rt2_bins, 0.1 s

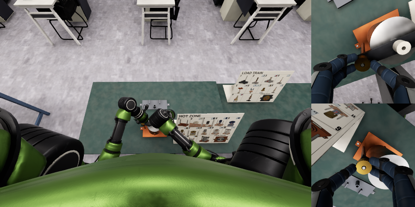R 302 -72 192, 0 0 -100, -61 79 0, 24, tips 0 -21 145, 12 20 147, -12 19 147. L 300 84 191, 0 1 -100, -49 -87 0, 24, tips 0 21 145, 12 -19 146, -12 -20 146. Base. Head 0 66. Camera 91 0 968, 41 0 -91, 0 -100 0

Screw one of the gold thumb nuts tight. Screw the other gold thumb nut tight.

0 129 128 128 128 128 155 197 128 127 128 128 129 128 128 129 128 129 127 128 128 128 154 197 128 129 128 128 127 128 128 127 128 128 128 128 128 128
